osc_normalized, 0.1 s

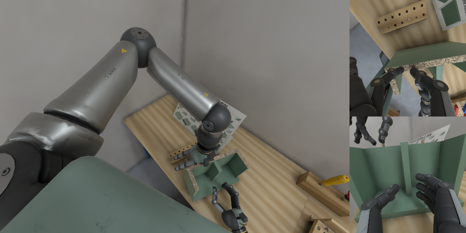R 329 -112 81, 76 65 2, 65 -76 -2, 36, tips 0 -28 145, 23 26 147, 0 26 147, -23 26 146. L 356 23 204, 1 -1 -100, 51 -86 1, 12, tips 0 14 143, 23 -103 129, 0 -16 147, -23 -102 129. Base. Camera 121 31 775, 58 28 -77, 43 -90 0

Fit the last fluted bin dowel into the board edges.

[0.000, 0.000, 0.035, 0.000, 0.000, 0.000, 0.42, 0.000, 0.000, 0.000, 0.000, 0.000, 0.000, 0.000, 0.000, 0.000, 0.000, 0.000, 0.000, 0.000, 0.001, 0.025, 0.000, 0.000, 0.000, 0.65, 0.000, 0.000, 0.000, 0.000, 0.000, 0.000, 0.000, 0.000, 0.000, 0.000, 0.000, 0.000, 0.000, 0.000, 0.000]
